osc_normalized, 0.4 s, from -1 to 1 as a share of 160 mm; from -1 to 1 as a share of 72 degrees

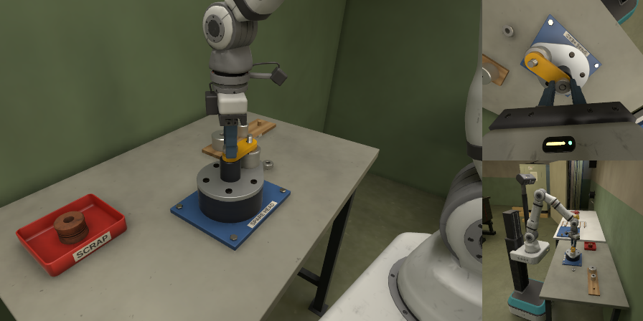R 472 67 151, 1 0 -100, -83 55 -1, 29. Base. Camera 73 395 432, 64 -57 -52, -66 -75 2

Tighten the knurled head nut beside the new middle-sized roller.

[0.000, 0.000, 0.000, 0.000, 0.000, 0.000, 0.24, 0.000, 0.000, 0.000]
